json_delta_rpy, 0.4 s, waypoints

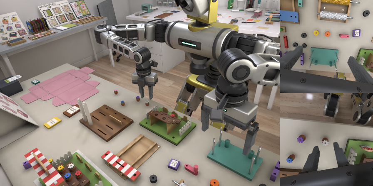R 265 -128 61, 0 0 -100, -44 90 0, 34. L 380 344 198, 0 0 -100, 0 -100 0, 110. Base. Camera 770 544 617, -48 -69 -54, -77 63 -12

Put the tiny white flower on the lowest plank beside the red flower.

{"right": {"position": {"x": 0.1, "y": -2.8, "z": -37.4}, "rotation": {"roll": -0.2, "pitch": 0.0, "yaw": -1.5}}, "left": {"position": {"x": 0.2, "y": 0.0, "z": -0.1}, "rotation": {"roll": 0.1, "pitch": 0.0, "yaw": 0.0}}}
